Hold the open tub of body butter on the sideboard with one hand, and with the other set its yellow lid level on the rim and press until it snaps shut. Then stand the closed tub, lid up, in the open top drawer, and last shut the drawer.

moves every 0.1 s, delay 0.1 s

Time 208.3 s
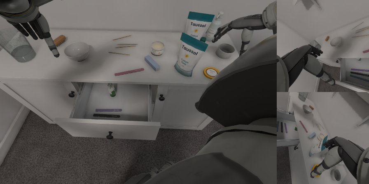C556 R571574341500600500439500579080t513490603i518589604m503590605r489590602l476588586e610485265 L440558323500600500561500421081t513510603i518411604m503410605r489410602l476412586e398527248

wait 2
Li501500500r500509501l500502501
Lm501500500r500536496l502520506
Li502500500m502500500r502554473l505545497
Lr502544457l506552473
Lr502520462l504533460
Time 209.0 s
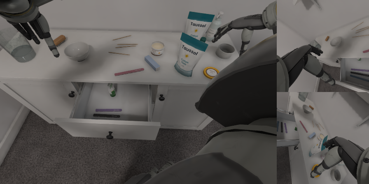C556 R571574341500600500439500579080t513490603i518589604m503590605r489590602l476588586e610485265 L440558323500600500561500421081t513510603i519411604m504410605r489447597l479434591e398527248

hold
Ll500500488
Lr500500498l500499497
R496501501500501500500 Lr500500498l500500498
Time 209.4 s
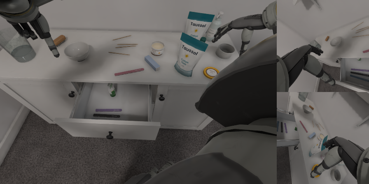C556 R571574341500600500439500579080t513490603i518589604m503590605r489590602l476588586e610485265 L440558323500600500561500421081t513511603i520411604m505410605r491467559l482468552e398527248

R490501503500503500500
R481502507500505500500 Lr500500498
R473503511500508500500
R467505513500510500500
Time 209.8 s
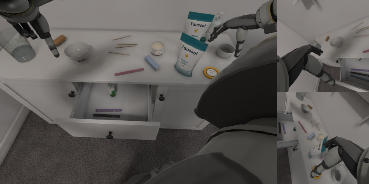C556 R567575343500600500443500582080t513490603i518589604m503590605r489590602l476588586e605480271 L440558323500600500561500421081t513511603i520411604m505410605r491467557l482467551e398527248

R462506515500511500500e443471551
R459507518500512500500e444483548
R457509521500513500500e443491546
R456510523500514500500e445498542
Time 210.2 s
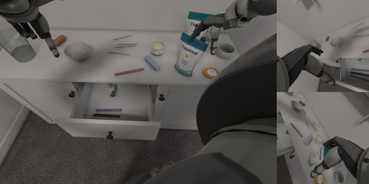C556 R551577349500600500457500590080t513490603i518589604m503590605r489590602l476588586e581467292 L440558323500600500561500421081t513511603i520411604m505410605r492467556l482468550e398527248

R457511526500514500500e452505536
R459511528500514500500e462512532
R463513532500514501500e470518530
R468515536501514501500e475521529
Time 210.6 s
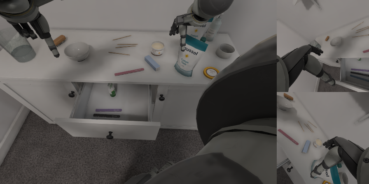C556 R532581360501600500477501597080t513490603i518589604m503590605r489590602l476588586e559469309 L440558323500600500561500421081t513511603i520411604m505410605r492467556l482468550e398527248

R477517540501512501500e481526528
R486518544500510501500e488529526
R498519546500508500500e496532524
R506519547500506500500e501533521 Le500501501
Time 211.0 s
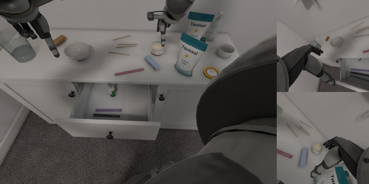C556 R521589378500600500495500600080t513490603i518589604m503590605r489590602l476588586e549480321 L440558323500600500561500421081t513511603i520411604m505410605r492467556l482468550e398527248

R510521546500506500500e503537521
R509523544501506501500e502538519
R507527539501506500500e502542518
R503528534500507500500e503545516
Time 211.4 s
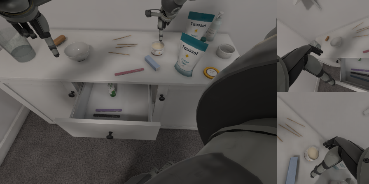C556 R524598398500600500504500600080t513490603i518589604m503590605r489590602l476588586e549495330 L440558323500600500561500420081t513511603i520411604m505410605r492467556l482468550e398527248

R501523524500506500500e504537511
R500515512501504500500e503524506
R499508504501502500500e502513503
Re500504501
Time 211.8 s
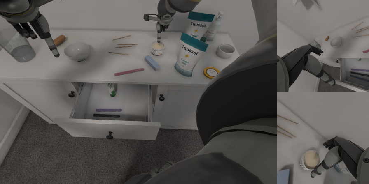C556 R525608409500600500513500599080t513490603i518589604m503590605r489590602l476588586e550511335 L440558323500600500561500420081t513511603i520411604m505410605r492467556l482468550e398527248

hold
hold
R500499500
R500498500 L500503500e500511502
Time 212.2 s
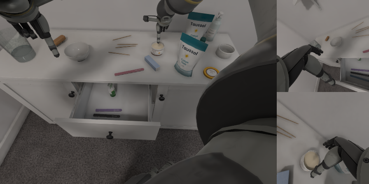C556 R524609409500600500513500599080t513490603i518589604m503590605r489590602l476588586e550512335 L440558323500600500561500420081t513511603i520411604m505410605r492467556l482468550e398527248

R500498500e504498501 L500508501e500527506
R500499500e506499502 L499513502499500499500e499537510
Re508499503 L499515502e498540512
Re509500503 L499515501e498541514
